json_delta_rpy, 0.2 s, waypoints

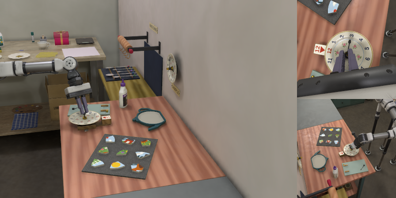R 631 224 78, 18 -46 -87, -93 -37 0, 10. Base. Camera 549 -1207 744, 24 89 -39, 97 -26 1

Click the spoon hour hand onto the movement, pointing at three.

{"arm": {"position": {"x": 0.0, "y": 0.1, "z": -5.8}, "grip": 0.06}, "base": {"forward": 0.0, "left": 0.1, "turn_left": 0.0}}
